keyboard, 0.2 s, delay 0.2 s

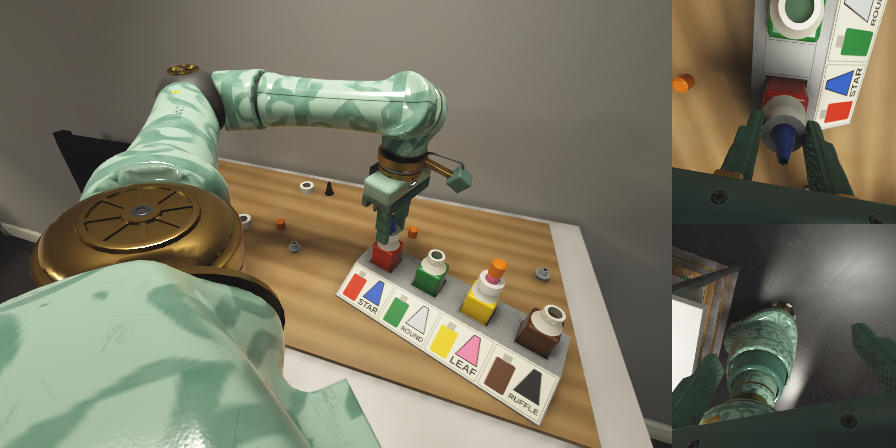R 403 230 -238, -1 100 1, 24 1 -97, 110. L 93 371 398, 0 100 0, -70 0 -72, 34. Base. Head 63 42. Camera 497, 0 67 74, 100 0 0

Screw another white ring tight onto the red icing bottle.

L> e23 x8
